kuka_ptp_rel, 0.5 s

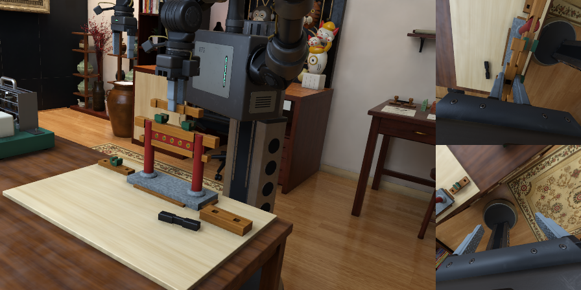R joints 170 22 -143 131 -36 47 -172, 358 -219 1096, 1 0 -100, -1 -100 0, 110. L joints 139 37 -120 122 -72 32 -82, 437 271 1019, 0 1 -100, -95 -32 -1, 19. Torso joints 626. Camera 922 1043 1209, -60 -74 -30, -79 61 9

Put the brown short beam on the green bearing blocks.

R: PTP_REL {A1 0.03, A2 0.04, A3 -0.01, A4 0.05, A5 -0.01, A6 -0.02, A7 0.00}
L: PTP_REL {A1 -1.85, A2 -2.19, A3 3.07, A4 4.31, A5 2.41, A6 -1.57, A7 8.03}
L: GRIP(1.2)
